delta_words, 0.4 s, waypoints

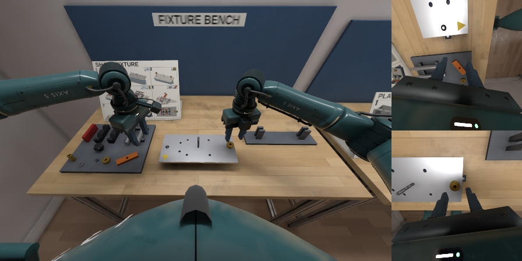R 144 383 340, -1 100 -1, 98 1 21, 42. L -191 355 315, 0 100 1, -34 1 -94, 44. Base. Head 0 46. Camera 495, 0 72 70, 100 0 0

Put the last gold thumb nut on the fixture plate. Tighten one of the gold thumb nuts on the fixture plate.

R left 4 down 16 tipaway 0 L left 90 down 10 near 10 ccw 35 B500500500 E500500
